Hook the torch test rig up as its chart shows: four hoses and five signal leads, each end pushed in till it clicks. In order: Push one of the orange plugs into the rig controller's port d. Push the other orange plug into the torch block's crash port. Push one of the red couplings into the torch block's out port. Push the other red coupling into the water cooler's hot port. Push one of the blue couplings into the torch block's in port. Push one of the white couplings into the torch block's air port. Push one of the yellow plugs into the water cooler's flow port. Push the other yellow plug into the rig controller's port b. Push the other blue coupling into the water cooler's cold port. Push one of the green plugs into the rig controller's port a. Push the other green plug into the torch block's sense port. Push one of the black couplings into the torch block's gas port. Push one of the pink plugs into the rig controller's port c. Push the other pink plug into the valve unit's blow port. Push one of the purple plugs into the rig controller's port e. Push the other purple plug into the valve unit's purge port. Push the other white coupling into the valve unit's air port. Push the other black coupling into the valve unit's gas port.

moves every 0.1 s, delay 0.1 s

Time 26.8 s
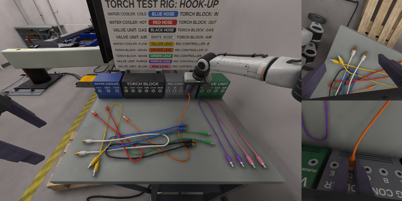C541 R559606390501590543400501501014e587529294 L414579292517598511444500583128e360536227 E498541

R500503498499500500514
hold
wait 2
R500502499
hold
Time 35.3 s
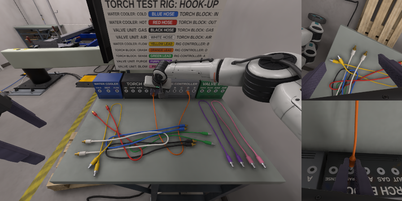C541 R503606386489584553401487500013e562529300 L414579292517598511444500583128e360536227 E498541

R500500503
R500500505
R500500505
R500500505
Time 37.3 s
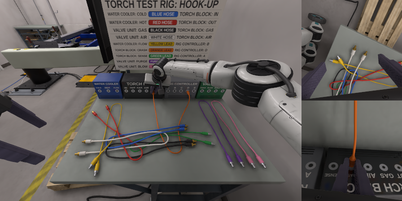C541 R503606391489585551401487501013e557533301 L414579292517598511444500583128e360537227 E498541

hold
R500500501502500501500
R500500500
R500500499
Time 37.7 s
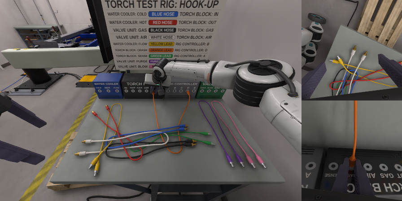C541 R503606391488584552401486500013e558533300 L414579292517598511444500583128e360536227 E498541

hold
hold
hold
hold
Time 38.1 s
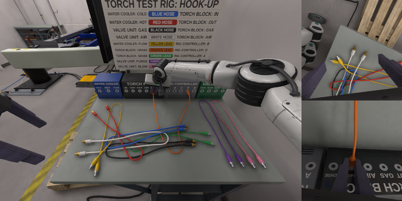C541 R503606391488584553401486500013e559532300 L414579292517598511444500583128e360536227 E498541

hold
hold
hold
hold
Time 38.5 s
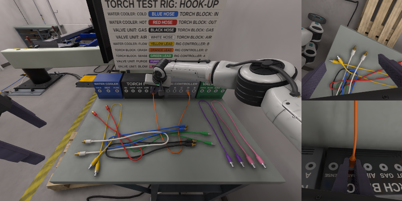C541 R503606391488584553401486500013e559532300 L414579292517598511444500583128e360536227 E498541

hold
hold
hold
hold
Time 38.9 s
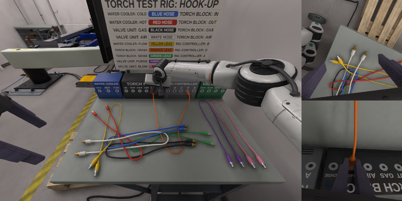C541 R503606391488584553401486500013e559532300 L414579292517598511444500583128e360536227 E498541

hold
hold
hold
hold
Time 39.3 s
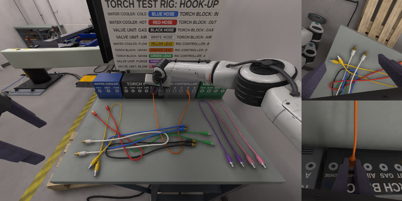C541 R503606391488584553401486500013e559532300 L414579292517598511444500583128e360536227 E498541

hold
hold
hold
hold
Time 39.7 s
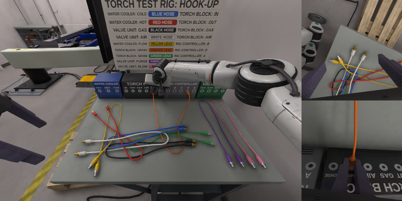C541 R503606391488584553401486500013e559532300 L414579292517598511444500583128e360536227 E498541

hold
hold
hold
hold
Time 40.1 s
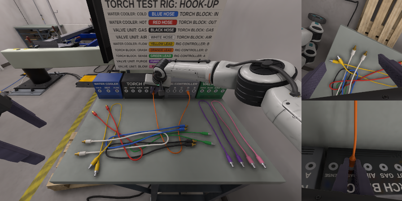C541 R503606391488584553401486500013e559532300 L414579292517598511444500583128e360536227 E498541

hold
R500500499500500500514
hold
hold
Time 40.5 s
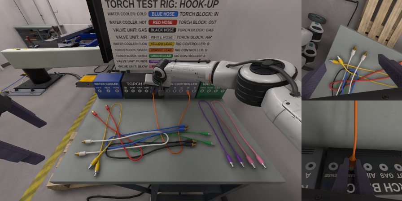C541 R503606391488584553401486500013e559532300 L414579292517598511444500583128e360536227 E498541

hold
hold
hold
R501497499 L501501503500498500485
R502486491 L503505516501490498500
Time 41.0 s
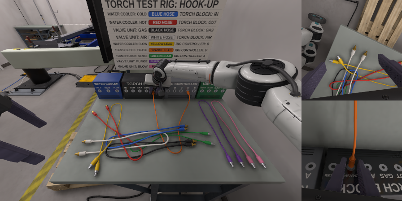C541 R503606391488584553401486500027e560532300 L414579292517598511444500583128e360536227 E498541

R506474482500499499500 L506509532503480497461
R518471470498494499500 L509512546505471496500
R530477459496488498500e554473486 L512515555506465495460
R539485454494483497500e560479480 L513516560508462496477
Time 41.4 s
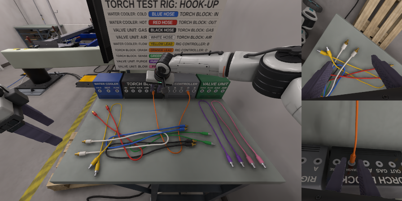C541 R506597383487585552401487497027e570524298 L416583304516597519424500565089e361538234 E498541

R542491451493481496500e559488476 L512517561508461497475
R543492450493480496500e557496473 L512516562509461498500
R543492450494480496500e553498469 L512516562509461499484
R544493450494480495500e547499467 L512516561509464501500
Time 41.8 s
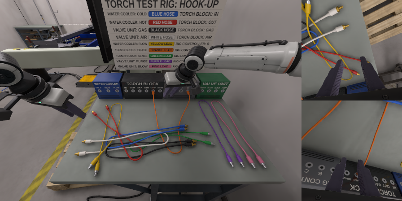C541 R526591359478589539406491468027e601518284 L422591334502593537400500506032e371542259 E498541

R544493450494480494500e542501466 L512517561508467502500
R544492450494480494500e538503464 L512516561507471502500
R544492450494481494500 L512515558507476502500
R544493450495482494500 L509512546505482502500
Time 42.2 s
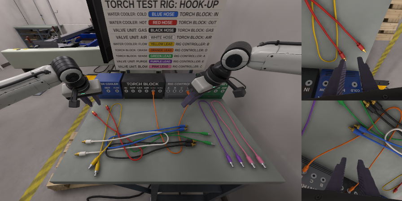C541 R544587338476594526418495443027e618519268 L427598360481589542408499460029e390546281 E498541

R544492450496482494500 L506508532504488502500e532502522
R544492450497484494500 L503504517503494501500e517499511
R543492450497486494500
R543493450497487495500 L499499501501500500500
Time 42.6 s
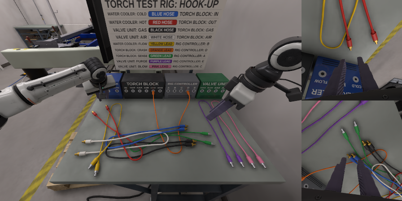C541 R563584316479596517434499425027e630526248 L430602371473587542416500446029e399547287 E498541

R542493452497488495500
R534494461498491496500
R524496472498494497500
R513499485498496498500
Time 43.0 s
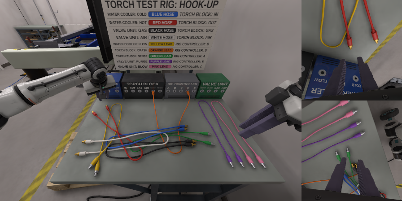C541 R579581298482598512446501416027e635535231 L430602372473586542416500446029e398547287 E498541

R505500495
hold
hold
L500515499500500500496
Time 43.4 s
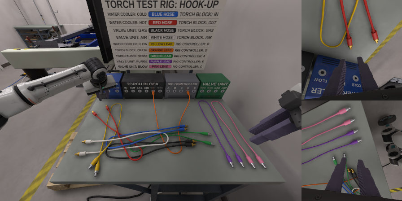C541 R581581296483598511448500414027e635536230 L430602371473586542416500446029e399547287 E498541

L500531499
L500539499
L500536499500500499500
L500528499
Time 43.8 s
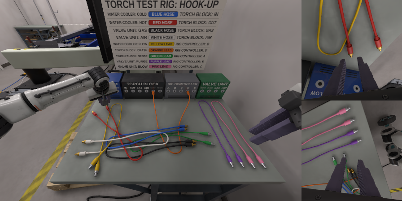C541 R581581296483598510448500414027e635536230 L430612371473587542416500446029e399552286 E498541

L500519500
L500509500500500500500
hold
hold
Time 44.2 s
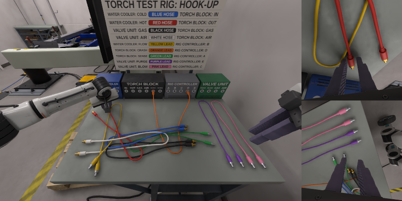C541 R581581296483598510448500414027e635536231 L430621371473587542416500446025e400556286 E498541

L500503499499500500475
Le500497501
hold
hold
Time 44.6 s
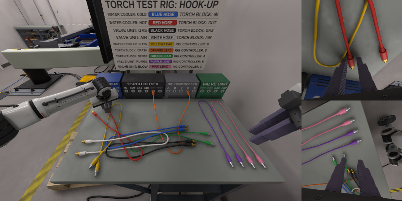C541 R581581296483598510448500414027e635536231 L430621371473587542416501446025e400556286 E498541

L499502499
hold
hold
hold
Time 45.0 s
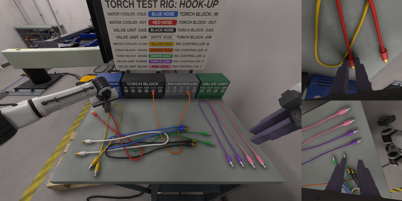C541 R581580296483598510448500414027e635536231 L430620371474587542416501446014e399555286 E498541

hold
hold
hold
hold
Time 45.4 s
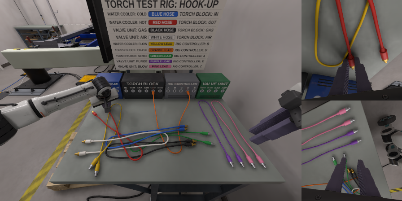C541 R581580296483598510448500414027e635536231 L430620371474587542416501446014e399555286 E498541

hold
hold
L498486499
L499468499
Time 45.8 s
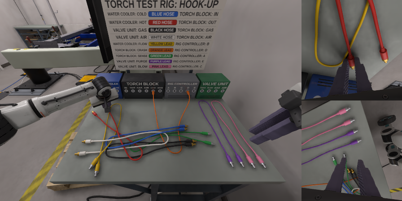C541 R581580296483598510448500414027e635536231 L430620371474587542416501446014e399555286 E498541

L505451498500502500500
L513446495500505500500
L529456488500512501500e497480501
L546473484501519501500e502487503
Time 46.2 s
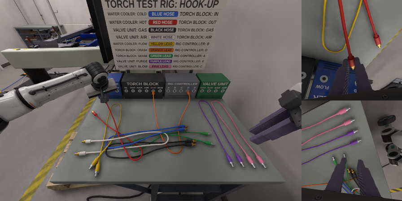C541 R581580296483598510448500414027e635536231 L434600369476587544413501451014e398546286 E498541

L555490491501523501500e511495507
L558500503501524500500e518501510
L555510517501522500500e526505513
L546516527501519500500e529506513
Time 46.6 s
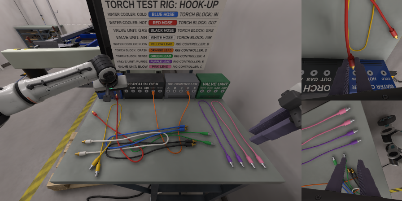C541 R581581296483598510448500414027e635536231 L454596367489586550402500479014e402545289 E498541

L530517532501513500500
L514517532501507500500
L504515528501503499500
L500511523
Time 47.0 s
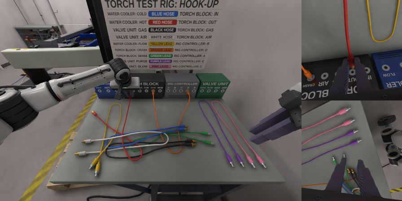C541 R581580296483598510448500414027e635535231 L469604381499586551400499500014e416548294 E498541

L499506514501500500500
L499502505
hold
hold
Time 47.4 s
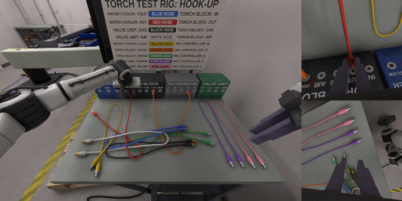C541 R581580296483598510448500414027e635535231 L469606385500585552400499500014e419549295 E498541

hold
hold
L500500501
L501499503500501500500
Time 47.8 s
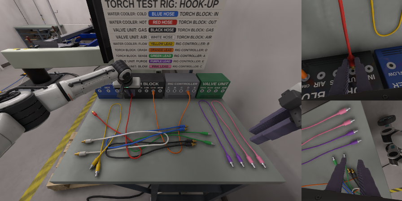C541 R581580296483598510448500414027e635535231 L469606385500585552400499500014e419549295 E498541

L502498505
L501499505
L500500505501500500500
L499500505
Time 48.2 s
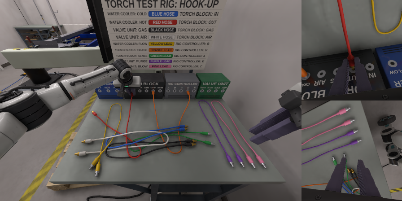C541 R581580296483598510448500414027e635535231 L469605387500585552400499501014e420549295 E498541

L499500506
L500501507
R500500501 L500501508
L500501508
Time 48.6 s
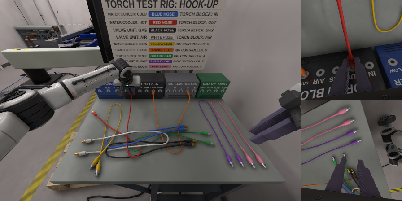C541 R581580296483598511448500414027e635536231 L469605389500585552400499501014e422549296 E498541

L500501508
L500501510
L500501512
L500501513
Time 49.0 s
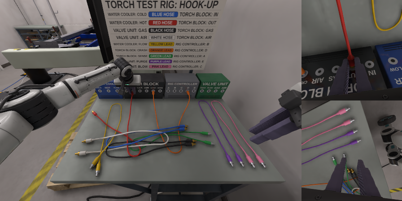C541 R581580296483598511448500414027e635536231 L469605390500586551400499501014e424549296 E498541

L499501515
L499501514
L499501516
L500503502500500500500
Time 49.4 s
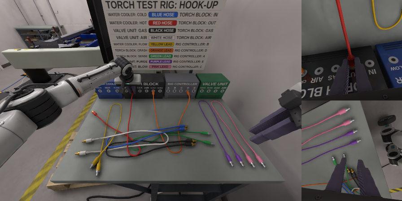C541 R581580296483598511448501414027e635536232 L469605392500587550400499501014e427548297 E498541

hold
hold
hold
hold
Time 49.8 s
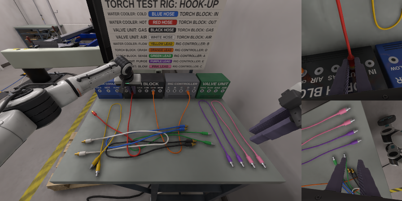C541 R581580296483598511448500414027e635535231 L469605391500587549400499501014e426548297 E498541

hold
L500502501
L500502499
L500502498
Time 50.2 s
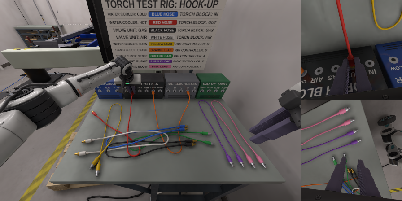C541 R581580296483598510448500414027e635535231 L469605391500587550400499501014e425548296 E498541

hold
hold
hold
hold
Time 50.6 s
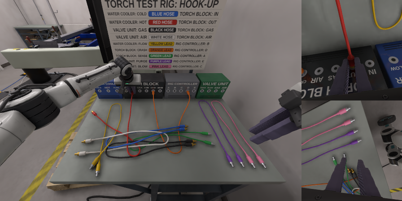C541 R581580296483598510448500414027e635535231 L469605391500586550400499501014e425548296 E498541

hold
hold
hold
hold
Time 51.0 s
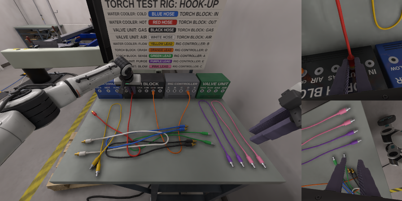C541 R581580296483598510448500414027e635535231 L469605391500586551400499501014e425548296 E498541

hold
hold
hold
hold
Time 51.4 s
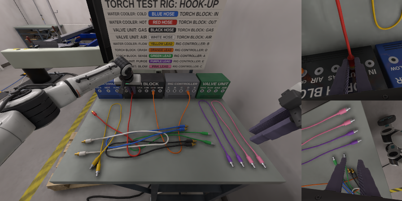C541 R581580296483598510448500414027e635535231 L469605391500586551400499501014e425548296 E498541

hold
hold
hold
hold
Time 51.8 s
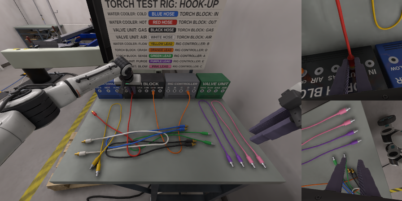C541 R581580296483598510448500414027e635535231 L469605391500586551400499501014e425548296 E498541

hold
hold
hold
hold
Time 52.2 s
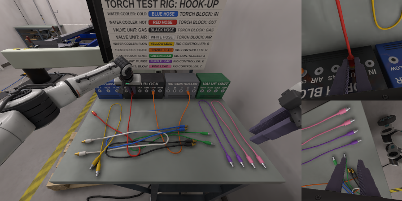C541 R581580296483598510448500414027e635535231 L469605391500586551400499501014e425548296 E498541

hold
hold
hold
hold
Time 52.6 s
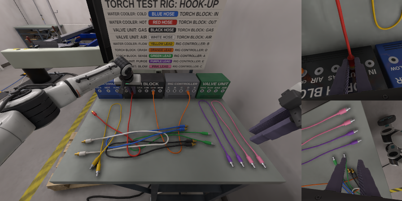C541 R581580296483598510448500414027e635535231 L469605391500586551400499501014e425548296 E498541

hold
hold
hold
hold
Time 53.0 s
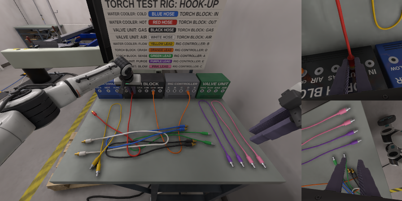C541 R581580296483598510448500414027e635535231 L469605391500586551400499501014e425548296 E498541

hold
L500500500500500500500
hold
hold
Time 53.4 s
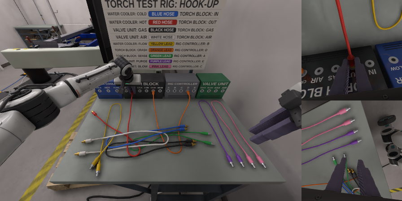C541 R581580296483598510448500414027e635535231 L469605391500586551400499501014e425548296 E498541

hold
L500500500500500500513
hold
hold
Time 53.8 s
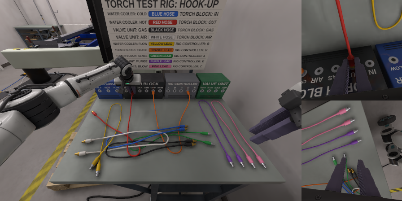C541 R581580296483598510448500414027e635535231 L469605391500586550400499501014e425548296 E498541

hold
L500497498
L500485489499500500500
L495475480499497500500
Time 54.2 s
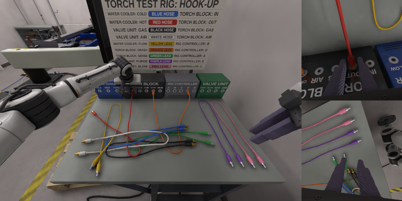C541 R581580296483598510448500414027e635535231 L469604390500586550400499501027e423547296 E498541

L477477474499488500500
L458487471497479499500
L446497472496473499500
L441503473497470499500e471499489
